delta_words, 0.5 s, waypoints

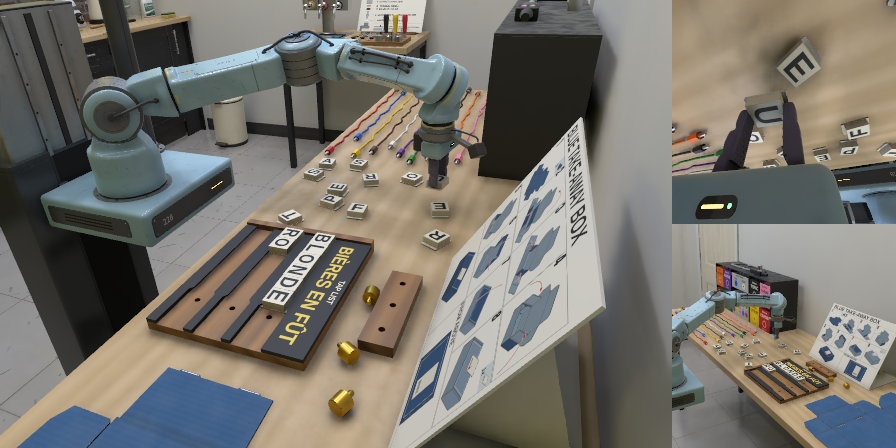R 184 411 897, 1 100 1, -57 1 -82, 35. Base. Camera 473, -2 49 87, 100 4 0

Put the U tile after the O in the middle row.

R left 122 up 10 near 140 ccw 34 close 34 B500500500
